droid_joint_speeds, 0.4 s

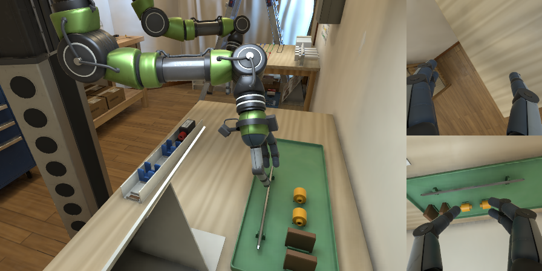R joints 9 0 92 -42 -88 -65, 497 -371 103, 32 -12 -94, 45 89 4, 50, tips 0 -34 145, 12 33 146, -12 33 147. L joints 8 15 75 21 -112 21, 563 232 104, 29 -9 -95, -84 -49 -21, 126, tips 0 75 145, 12 -74 147, -12 -74 147. Torso joints 816. Base. Camera 324 -798 454, 6 86 -50, 100 -8 -2

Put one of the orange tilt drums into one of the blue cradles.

[0.19, 0.38, -0.60, -0.01, 0.26, -0.11, 0.61, 0.000, 0.000, 0.000, 0.000, 0.000, 0.000, 0.000, 0.000, 0.000, 0.00, -0.01, 0.01, 0.00, 0.00, 0.00, 0.00, 0.000, 0.000, 0.000, 0.000, 0.000, 0.000, 0.000, 0.000, 0.000, 0.000, 0.000, 0.000, 0.000]
